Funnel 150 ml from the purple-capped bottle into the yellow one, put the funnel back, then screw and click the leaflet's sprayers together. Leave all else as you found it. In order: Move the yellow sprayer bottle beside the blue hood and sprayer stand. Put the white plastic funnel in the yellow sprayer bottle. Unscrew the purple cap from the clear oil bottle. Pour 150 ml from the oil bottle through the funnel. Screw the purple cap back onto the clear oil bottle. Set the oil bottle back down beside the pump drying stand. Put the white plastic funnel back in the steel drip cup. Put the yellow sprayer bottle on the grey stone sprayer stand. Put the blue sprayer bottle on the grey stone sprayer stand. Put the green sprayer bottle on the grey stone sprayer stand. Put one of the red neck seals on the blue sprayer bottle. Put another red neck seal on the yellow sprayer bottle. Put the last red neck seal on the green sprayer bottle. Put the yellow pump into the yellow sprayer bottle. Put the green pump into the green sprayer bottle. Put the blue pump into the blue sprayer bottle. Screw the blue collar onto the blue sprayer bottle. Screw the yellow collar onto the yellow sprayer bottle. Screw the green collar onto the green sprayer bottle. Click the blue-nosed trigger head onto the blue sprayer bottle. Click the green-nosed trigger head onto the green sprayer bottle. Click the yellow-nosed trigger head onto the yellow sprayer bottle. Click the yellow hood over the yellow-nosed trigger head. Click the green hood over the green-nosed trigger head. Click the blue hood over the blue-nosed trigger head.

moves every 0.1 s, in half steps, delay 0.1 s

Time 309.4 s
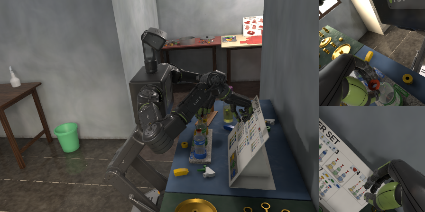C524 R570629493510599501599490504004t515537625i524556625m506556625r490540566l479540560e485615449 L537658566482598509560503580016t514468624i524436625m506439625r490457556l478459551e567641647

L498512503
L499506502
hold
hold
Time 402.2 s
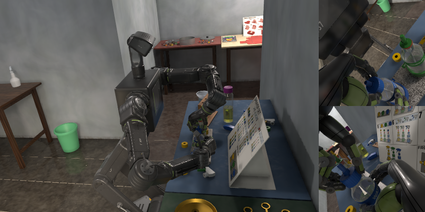C524 R530679537463533587592500539047t515514624i524576625m506576625r490543556l478542551e468646440 L530663537498600500581501441028t515475624i524432626m506432625r490457556l478458551e552610594

L499502502502564497500e481492458
L499500502501560496500
L499500502499554497500
Rt501527495i499486497m500488497 L501500503499532497500
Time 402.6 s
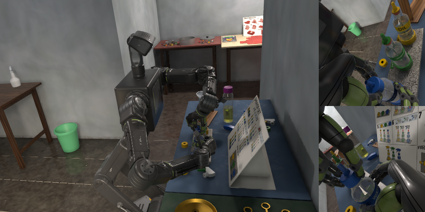C524 R531679537463533587592500539047t515514624i524575625m506576625r490543556l478542551e468646441 L530663537499600501546501411028t517475624i523432626m505433625r490457556l478458551e549609586

L501500503499512497500
Lt497472490
hold
Rt500520497i499489498m500491498 Lt497478493i499513496m500509497
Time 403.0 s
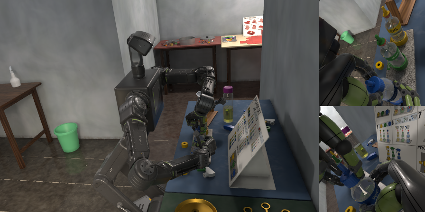C524 R531679537463533587592500539047t515514625i524575625m506576625r490543556l478542551e468646441 L530663538499600501538501407028t518475624i523432626m505433625r490457556l478458551e548609584

Rt500507499i500496499m500497499 Lt499492498i500504499m500503499
Rt500499500i500501500m500501500 Lt500501500i500499500m500499500
Rt500497500i500503500m500503500 Lt500503500i500497500m500497500
Rt500495500i500504500m500504500 Lt500505500i500495500m500495500
